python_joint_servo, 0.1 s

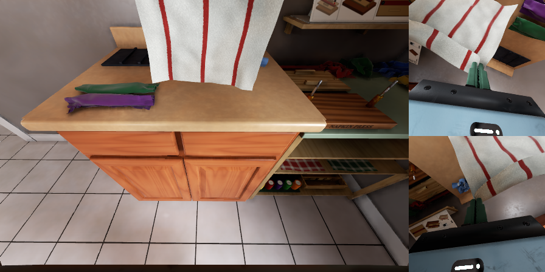R joints 163 30 -68 83 87 -98 63, 559 -147 1252, 70 18 -69, 1 96 27, 2. L joints 162 24 -68 82 85 -97 64, 563 98 1246, 70 -21 -68, 5 97 -25, 2. Torso joints 260. Base. Head 0 49. Camera 236 0 1157, 66 0 -75, 0 -100 0
right.servo_j([2.844, 0.523, -1.190, 1.455, 1.514, -1.713, 1.106])
right.gripper.move(0.002)
left.servo_j([2.822, 0.425, -1.180, 1.428, 1.482, -1.686, 1.110])
left.gripper.move(0.002)
torso.move(0.260)
base.move(0.000, 0.000, 0.000)
head.move(0.001, 0.848)

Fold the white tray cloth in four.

right.servo_j([2.844, 0.523, -1.189, 1.455, 1.514, -1.713, 1.107])
right.gripper.move(0.000)
left.servo_j([2.822, 0.425, -1.179, 1.428, 1.482, -1.686, 1.111])
left.gripper.move(0.000)
head.move(0.003, 0.848)
